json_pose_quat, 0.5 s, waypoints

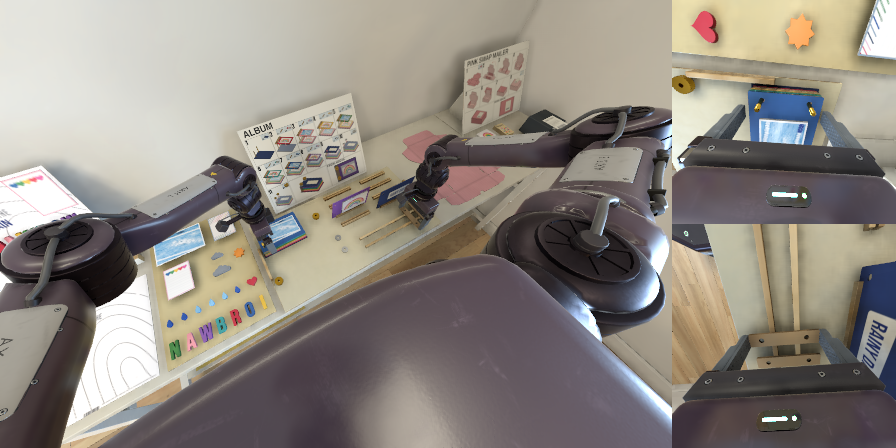R 364 -504 28, 0 1 -100, 100 -1 0, 99. L 540 -23 50, 0 0 -100, 100 -1 0, 110. Base. Head -31 58. Camera 115 -39 700, 45 -27 -85, -51 -86 0
{"right": {"position": [0.364, -0.504, 0.028], "rotation": [0.003, -0.711, -0.703, -0.002], "gripper": 0.099}, "left": {"position": [0.540, -0.023, 0.050], "rotation": [0.002, 0.709, 0.705, 0.000], "gripper": 0.110}, "base": [0.000, 0.000, 0.000], "head": [-0.537, 1.012]}

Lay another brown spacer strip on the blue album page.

{"right": {"position": [0.368, -0.491, 0.105], "rotation": [0.001, -0.712, -0.702, -0.002], "gripper": 0.088}, "left": {"position": [0.538, -0.008, 0.109], "rotation": [0.038, 0.750, 0.660, 0.001]}}
